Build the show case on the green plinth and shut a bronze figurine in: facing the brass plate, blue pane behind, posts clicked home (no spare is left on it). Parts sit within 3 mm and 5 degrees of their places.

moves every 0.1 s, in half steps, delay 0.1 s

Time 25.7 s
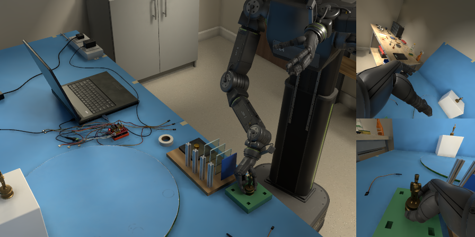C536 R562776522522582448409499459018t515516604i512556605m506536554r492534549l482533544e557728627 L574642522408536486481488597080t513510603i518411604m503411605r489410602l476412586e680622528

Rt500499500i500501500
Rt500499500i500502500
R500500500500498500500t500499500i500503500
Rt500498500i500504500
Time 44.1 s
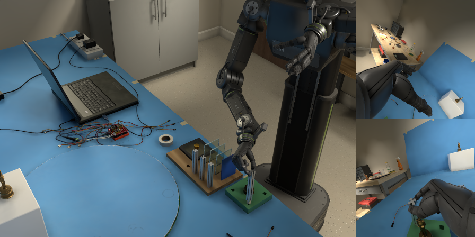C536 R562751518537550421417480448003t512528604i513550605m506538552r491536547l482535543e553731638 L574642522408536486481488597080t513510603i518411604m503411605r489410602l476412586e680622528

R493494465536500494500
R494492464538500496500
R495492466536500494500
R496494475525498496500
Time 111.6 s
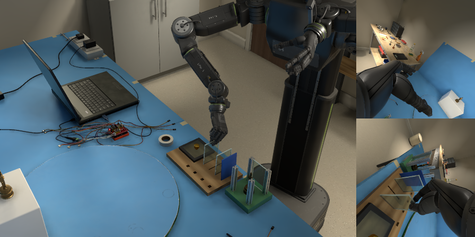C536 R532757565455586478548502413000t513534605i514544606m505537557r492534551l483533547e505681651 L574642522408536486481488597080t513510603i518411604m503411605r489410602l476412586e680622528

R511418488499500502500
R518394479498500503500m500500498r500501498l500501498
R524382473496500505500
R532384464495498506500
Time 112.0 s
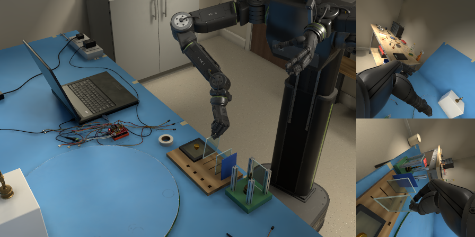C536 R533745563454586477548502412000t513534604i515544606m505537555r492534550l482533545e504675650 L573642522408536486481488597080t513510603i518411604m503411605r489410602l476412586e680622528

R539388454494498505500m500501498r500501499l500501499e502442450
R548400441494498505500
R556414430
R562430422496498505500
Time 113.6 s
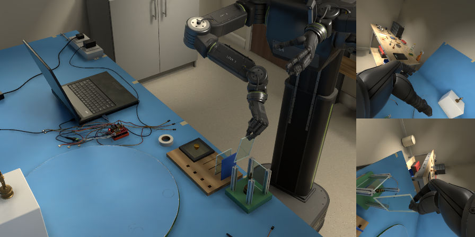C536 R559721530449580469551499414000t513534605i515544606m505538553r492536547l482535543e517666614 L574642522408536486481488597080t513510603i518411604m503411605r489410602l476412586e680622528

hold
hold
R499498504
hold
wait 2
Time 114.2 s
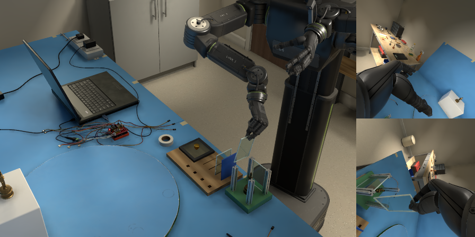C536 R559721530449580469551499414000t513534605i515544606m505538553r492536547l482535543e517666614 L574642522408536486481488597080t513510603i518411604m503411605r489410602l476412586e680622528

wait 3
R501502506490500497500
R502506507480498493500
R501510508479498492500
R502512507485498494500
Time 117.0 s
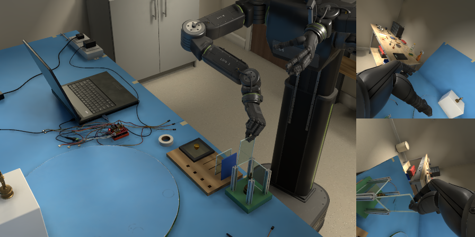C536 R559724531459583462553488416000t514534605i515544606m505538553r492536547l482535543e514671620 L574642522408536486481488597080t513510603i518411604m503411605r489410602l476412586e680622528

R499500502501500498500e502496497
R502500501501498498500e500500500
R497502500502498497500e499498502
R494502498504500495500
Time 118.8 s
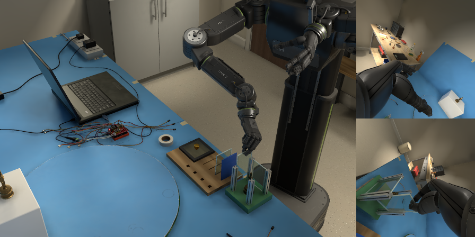C536 R557742530462586465553489416000t514534605i515544606m505538553r492536547l482535543e516682620 L574642522408536486481488597080t513510603i518411604m503411605r489410602l476412586e680622528

R500564503e516540499
R502544504t501508497i500493498
R500524503t500503499i500498499
R500512503t500499500i501500500
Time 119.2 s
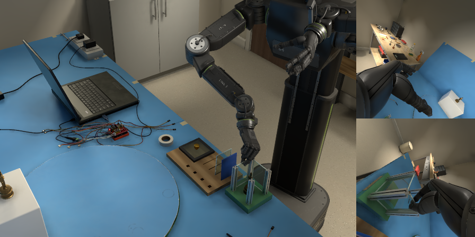C536 R557751530462585465553489416000t513534605i514545606m505538553r492536547l482535543e518686620 L574642522408536486481488597080t513510603i518411604m503411605r489410602l476412586e680622528

R500504503t501498500i501501500
Rt500498500i500502500
R500500503t500498500
Rt500495500i499505500m500499501r500499501l500500501
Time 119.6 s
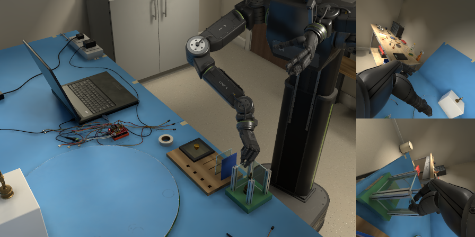C536 R557752530462585465553489416000t513531605i514547606m505538553r492536547l482535543e519688620 L574642522408536486481488597080t513510603i518411604m503411605r489410602l476412586e680622528

Rt500493500i499507500m500499504r500500503l501498502
Rt500495500m500499506r500499503l500498505
Rm500499504r500498504l500499503
Rm500498504r500498505l500500502
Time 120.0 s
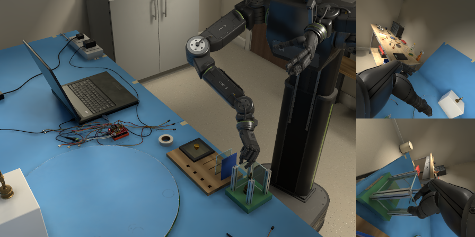C536 R557752530462585465553489416007t513526605i514553606m505537557r492535550l482533546e519688620 L574642522408536486481488597080t513510603i518411604m503411605r489410602l476412586e680622528

R500488503m500499503l500500501
R500470503r500500503l500500501
R490458517502502501500m500500502l500500501
R470460540508504503500r500500501l500500501
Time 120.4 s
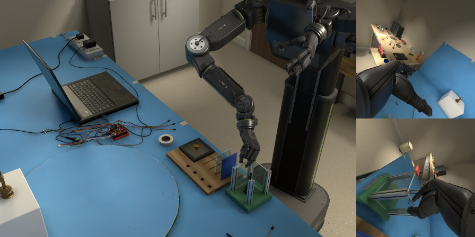C536 R557749530462585464553488416007t513525605i513554606m505536560r492534554l482533548e518687620 L574642522408536486481488597080t513510603i518411604m503411605r489410602l476412586e680622528

R450476568512506507500m500501501l501500502
R435494586517508507500m500501501e459460556
R434514590517508507500e465472558
R441530581515506506500e474486553
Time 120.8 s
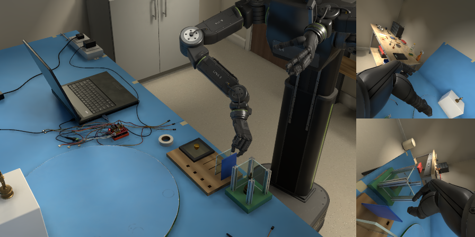C536 R549746541458586471550496414007t513525605i513554606m505536562r492534555l482533549e513681626 L574642522408536486481488597080t513510603i518411604m503411605r489410602l476412586e680622528

R457532558511506505500e484498538
R475522534508504503500
hold
R498502506
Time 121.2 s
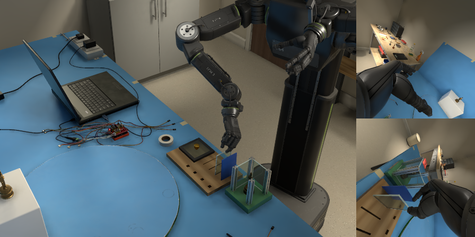C536 R542750550455587478548502412007t513525605i513554606m505536562r492534555l482533550e509680634 L574641522408536486481488597080t513510603i518411604m503411605r489410602l476412586e680622528

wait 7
R502498501
hold
hold
R503512502
R503524502
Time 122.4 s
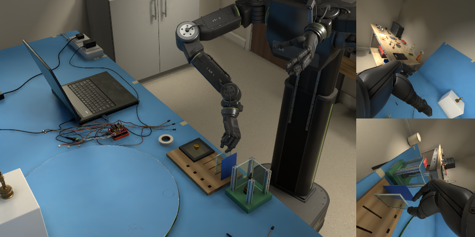C536 R542751550455587478547503412007t513525605i513554606m505536562r492534555l482533550e509679634 L574642522408536486481488597080t513510603i518411604m503411605r489410602l476412586e680622528

R503534502
R503534502
R503524502
hold
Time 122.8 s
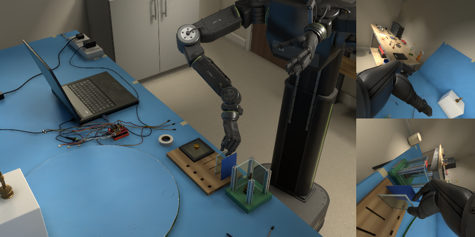C536 R542755550455587478547503412007t513525605i513554606m505536562r492534555l482533550e510683633 L574642522408536486481488597080t513510603i518411604m503411605r489410602l476412586e680622528

hold
Rt500504500i500495500
Rt499506500i500493500
Ri500493500
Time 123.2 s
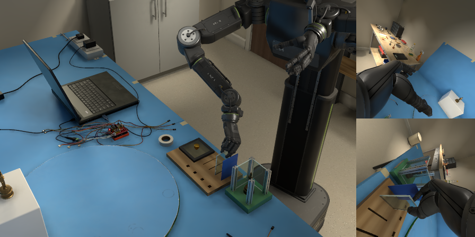C536 R542757550455587478547503412006t513526605i513553606m505536562r492534555l482533550e510684633 L574642522408536486481488597080t513510603i518411604m503411605r489410602l476412586e680622528

Rt500506499i501492499
Rt500506500i501493499
Rt500505500
Rt500502499
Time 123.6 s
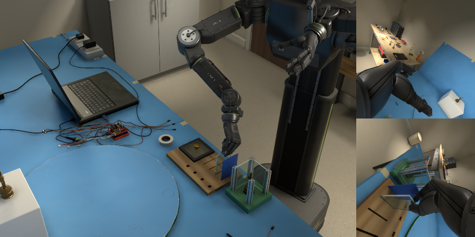C536 R543757550455587478547503412000t513532605i514545606m505537562r492534555l482533550e510684633 L574642522408536486481488597080t513510603i518411604m503411605r489410602l476412586e680622528

Rt501506497i501492497m500500499r500500499l500500499
Rt501509496i501490496m500500497r500500497l500500498
hold
Rt501511497i501491497m500500497l501500498
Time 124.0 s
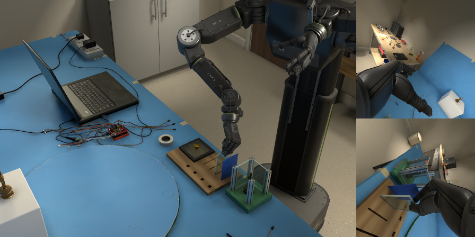C536 R542757550455587478547503412000t512532605i514543605m505537561r492534554l482533549e510684633 L574642522408536486481488597080t513510603i518411604m503411605r489410602l476412586e680622528

R500488503m500500497r500500498l501500498
R500468503r500500498
R500436503i502489496m500500497r500500498l500500498
R499400502e482434504
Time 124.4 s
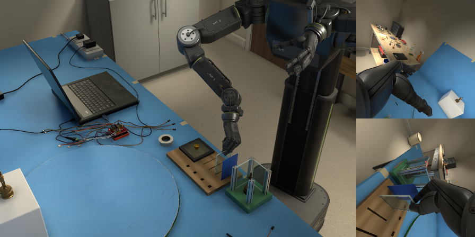C536 R542754550455587478547503412000t512533605i514544606m505537557r492533551l483533546e509681634 L574642522408536486481488597080t513510603i518411604m503411605r489410602l476412586e680622528

R500372500i502490496m500500498r500500498l500500498e483412500
R504358498m500500498r500500498e483402503
R516362485499498502500e495408486
R533374462498498503500e508422461
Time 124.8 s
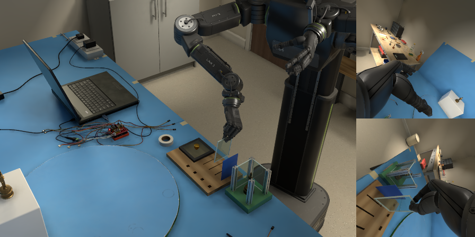C536 R543734550455586478547502412000t512533605i514544606m505537554r492533549l483533544e507667634 L574642522408536486481488597080t513510603i518411604m503411605r489410602l476412586e680622528

R553398437496498505500t502510496m500501499r499501499l500501499e526438430
R571426413495498506500
R580454400492498507500
R584472395492498507500
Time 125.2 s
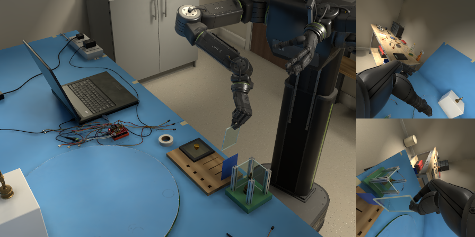C536 R549719541453585476548502413000t512533604i515544606m505537553r492534548l482534543e510660625 L573641522408536486481488597080t513510603i518411604m503411605r489410602l476412586e680621528

R581488403492498507500e570508400
R574502413492498507500r500501499l500501499e571516410
R566518424492498504500e566520427
R557532433492498504500
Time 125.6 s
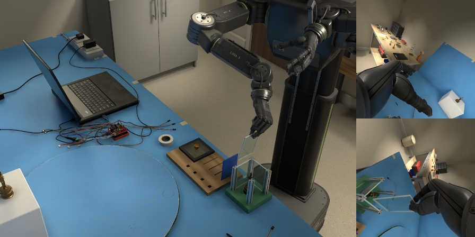C536 R563716524450582473549501413000t513533604i515544606m505538553r491534548l482534543e522660608 L574642521408536486481488597080t513510603i518411604m503411605r489410602l476412586e680622528

R544534450
R526524472
hold
hold
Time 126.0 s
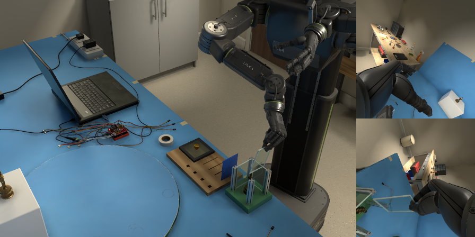C536 R571721514449581471550500413000t513533604i515544606m505538553r492535547l482535542e531664599 L574642521408536486481488597080t513510603i518411604m503411605r489410602l476412586e680622528

hold
hold
R499498502499500502500
hold
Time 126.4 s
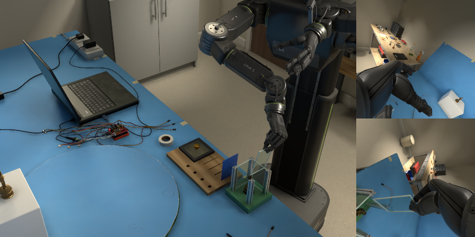C536 R571721514449581470550499413000t513533604i515544606m505538553r492535547l482535542e531665599 L574642522408536486481488597080t513510603i518411604m503411605r489410602l476412586e680622528

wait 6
R499498504
hold
Rt503510497i501491497r500501500
hold
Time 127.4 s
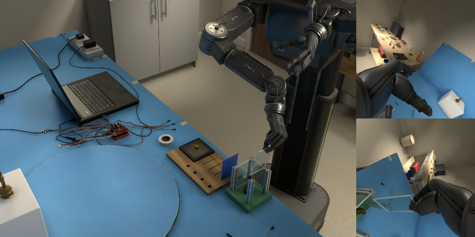C536 R571721514448580470550499413000t513533604i515544606m505538553r492535547l482535542e531665599 L574642521408536486481488597080t513510603i518411604m503411605r489410602l476412586e680622528

hold
hold
R501502506489500495500
R501506508480500490500
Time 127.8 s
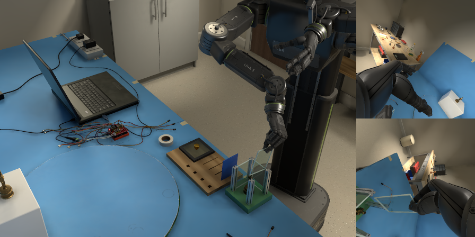C536 R571721514448580470550499413000t513533605i514544606m505538553r492536547l482535542e531665599 L574642522408536486481488597080t513510603i518411604m503411605r489410602l476412586e680622528

R500510510477500488500
R500512510480500490500
R504510508
R507506508
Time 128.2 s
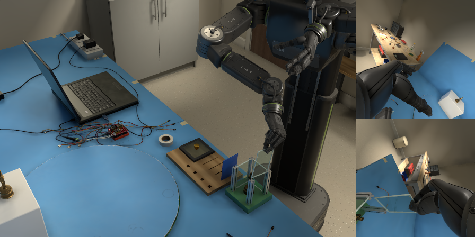C536 R571723515453579461549487414000t513533605i514544606m505538553r492536547l482535542e528670602 L574642522408536486481488597080t513510603i518411604m503411605r489410602l476412586e680622528

R506504509
R503502510
R497502510
R496500509
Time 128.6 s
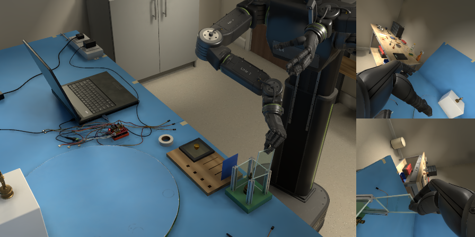C536 R572724515454579459549485414000t513533605i514544606m505538553r492536547l482535542e527672603 L574642521408536486481488597080t513510603i518411604m503411605r489410602l476412586e680622528

R495500511
hold
R500500503501500498500
R504498498
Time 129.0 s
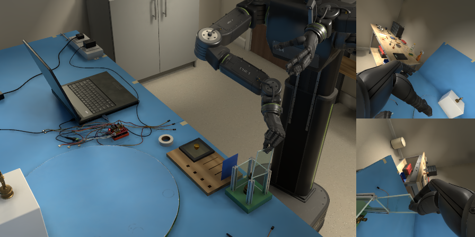C536 R571724517454579459549485414000t513533605i514544606m505538553r492536547l482535542e527672604 L574642522408536486481488597080t513510603i518411604m503411605r489410602l476412586e680622528

R502498497502500497500
R501496498
hold
hold
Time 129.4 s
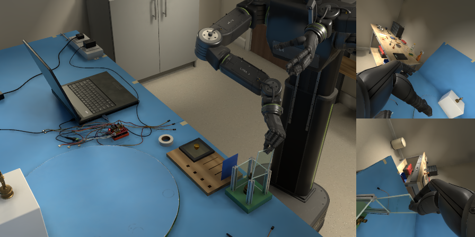C536 R572724516455580460549485414000t513533605i514544606m505538553r492536547l482535542e527672603 L574642521408536486481488597080t513510603i518411604m503411605r489410602l476412586e680622528

R500498503
hold
R500498500500496500500
R496494495503488500500
R496492495506486499500
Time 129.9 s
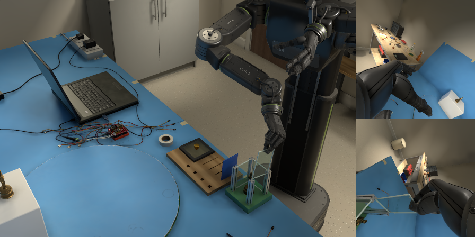C536 R572724516455580460550485415000t513533605i514544606m505538553r492536547l482535542e527672603 L574642522408536486481488597080t513510603i518411604m503411605r489410602l476412586e680622528

R498494499
R502498504
R501500508
R500502510
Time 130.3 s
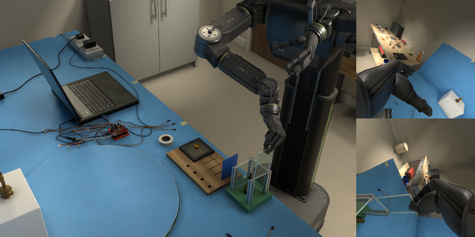C536 R572724515458581459555487417000t513533605i514544606m505538553r492536547l482535542e527670604 L574642522408536486481488597080t513510603i518411604m503411605r489410602l476412586e680622528

R499502512
R497502510
R497502510
R500500507
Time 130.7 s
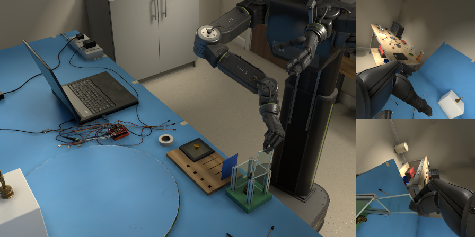C536 R571724516458581459555487417000t513533605i514544606m505538553r492536547l482535542e526670604 L574642522408536486481488597080t513510603i518411604m503411605r489410602l476412586e680622528

R502498501501500498500
R502496497502500497500
R502496497e504488495
hold
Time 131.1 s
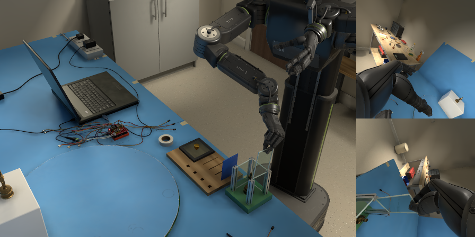C536 R572724516459582460554487417000t513533605i514544606m505538553r492536547l482535542e526670604 L574642521408536486481488597080t513510603i518411604m503411605r489410602l476412586e680622528

hold
hold
R494498498505496494500
R489496495508494489500
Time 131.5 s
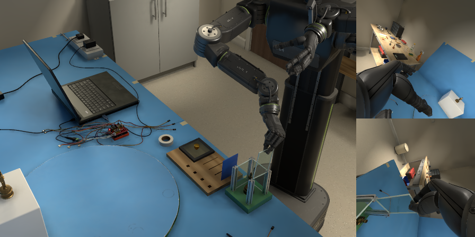C536 R572724516459582460555487417000t513533605i514544606m505538553r492536547l482535542e526669604 L574642522408536486481488597080t513510603i518411604m503411605r489410602l476412586e680622528

R488496496508498489500
R493498500
hold
R499500502501498498500
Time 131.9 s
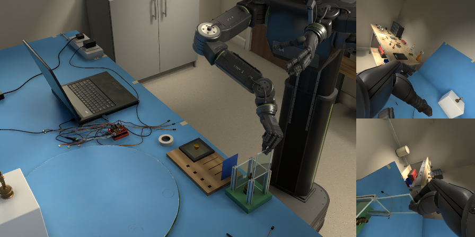C536 R570724515464586463555488417000t513533605i514544606m505538553r492536547l482535542e526667604 L574642521408536486481488597080t513510603i518411604m503411605r489410602l476412586e680622528

R497502500502498497500t501511496
R494502498504500495500
R494500498502502494500
hold
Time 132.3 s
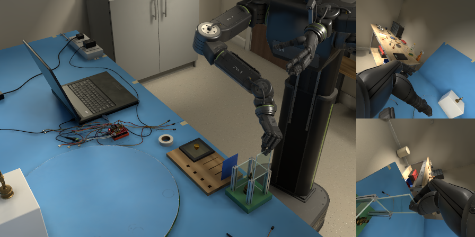C536 R570725514466587465555488417000t513533604i514544606m505538553r492536547l482535542e526667604 L574642522408536486481488597080t513510603i518411604m503411605r489410602l476412586e680622528

hold
R500498503500500500500
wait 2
R498510503
R498524503
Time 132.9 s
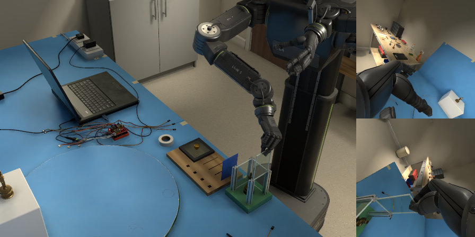C536 R570725514467588465555488417000t513533604i514544606m505538553r492536547l482535542e526667604 L574642522408536486481488597080t513510603i518411604m503411605r489410602l476412586e680622528

R496548505500502497500
R499566504
R499578504
R500584503
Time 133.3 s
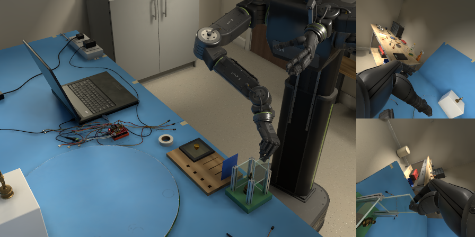C536 R569733514467588465554487417000t513533604i514544606m505538553r492536547l482535542e526672604 L574642522408536486481488597080t513510603i518411604m503411605r489410602l476412586e680622528

R500586503e519558501
R500582503499500502500e522550497
R501566506e518542499
R501546506t502508498i501493498
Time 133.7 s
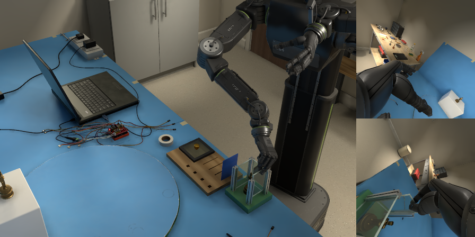C536 R569747514467588465554487417000t513533604i514544606m505538553r492536547l482535542e529682604 L574642522408536486481488597080t513510603i518411604m503411605r489410602l476412586e680622528

R499526504t500503499i500498499
Rt500499500i500501500
R499504502t500499500
Rt500498500i500502501
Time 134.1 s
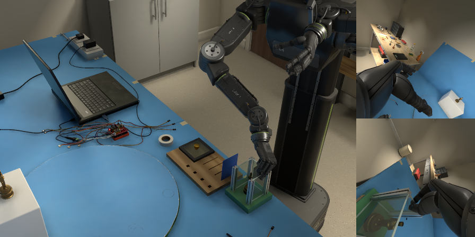C536 R569752514467588465554487417000t513531605i514544606m505538553r492536547l482535542e531686605 L574642522408536486481488597080t513510603i518411604m503411605r489410602l476412586e680622528

Rt500498500i499503501
Rt500495500i499509500m500500501r500499501l500499501
Rt500493500i498513499m500499505r500498503l501498502
Rt500495500i499508499m500500505r500499505l500499504
Rt500498500m500498504r500499504l500499503
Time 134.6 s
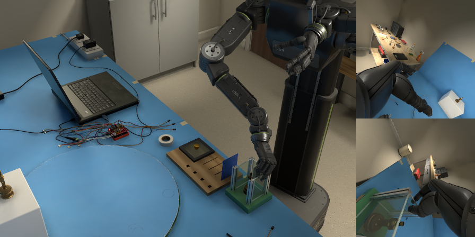C536 R569752514467588465554487417004t512527605i513550606m505537555r492535548l482534543e531687605 L574642522408536486481488597080t513510603i518411604m503411605r489410602l476412586e680622528

Ri500499500m500499503l500499505
R499486504501500498500m500499503r500500502
R498468506m500501503r500500502
R487454518507500490500m500500502
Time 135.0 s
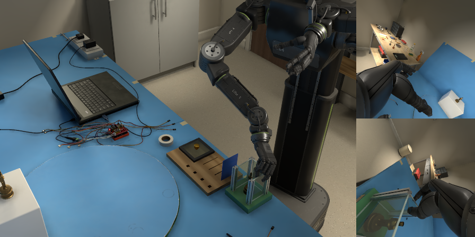C536 R569752514467588465554487417007t512525605i513554605m506536560r492534552l482533548e531686605 L574642522408536486481488597080t513510603i518411604m503411605r489410602l476412586e680622528

R471452533515500479500m500500502r500500502l500500501
R457458548522500469500m500500501
R450464558527500463500
R448472561528500461500r500500501
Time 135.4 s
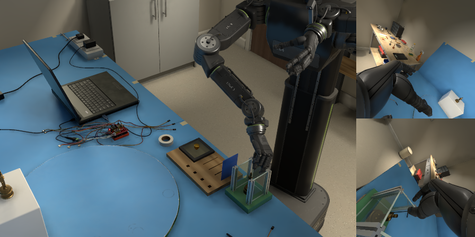C536 R566745518475593471553488416007t512525605i513554605m506536562r492534555l482532550e525678607 L574642521408536486481488597080t513510603i518411604m503411605r489410602l476412586e680622528

R447482563531500461500
R446492560528502461500
R446502557528502461500
R446512557528502461500
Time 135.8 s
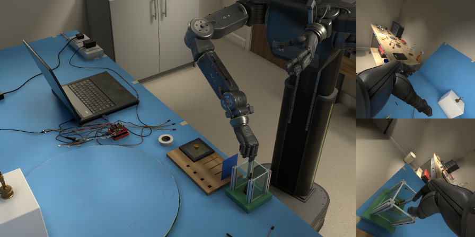C536 R558742529496599488551492414007t512525605i513554605m506536562r492534555l482532550e518665612 L574642522408536486481488597080t513510603i518411604m503411605r489410602l476412586e680622528

R448522561530500460500
R451530561527498460500
R454542556523498465500
R466540542517500473500
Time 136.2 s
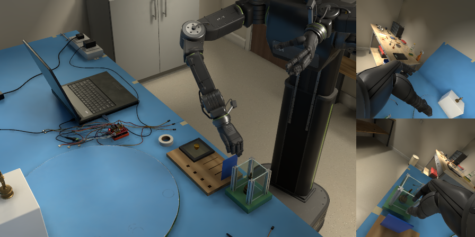C536 R549745538518598504549495413007t512525605i513554605m506536562r492534555l482532550e513675622 L574642522408536486481488597080t513510603i518411604m503411605r489410602l476412586e680622528

R481528526
R493512512505500494500
hold
hold
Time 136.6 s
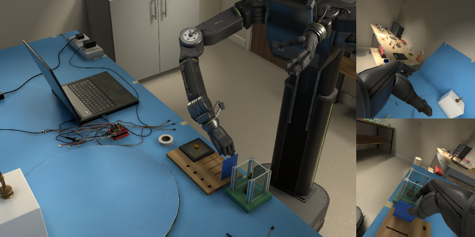C536 R545750544529595512548496412007t512525605i513554605m506536562r492534555l482532550e513682626 L574642522408536486481488597080t513510603i518411604m503411605r489410602l476412586e680622528

R502498501
hold
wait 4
R505510496505500504500e509494481
R509522491510500507500
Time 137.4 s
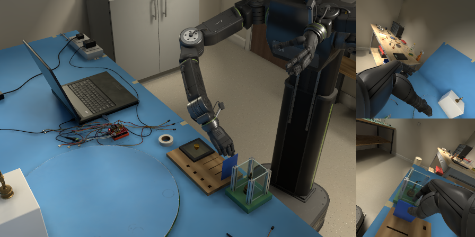C536 R545750544529595512548496413007t512525605i513554605m506536562r492534555l482532550e513682626 L574642522408536486481488597080t513510603i518411604m503411605r489410602l476412586e680622528

R510532490510500507500
R508534496
R504526501
hold
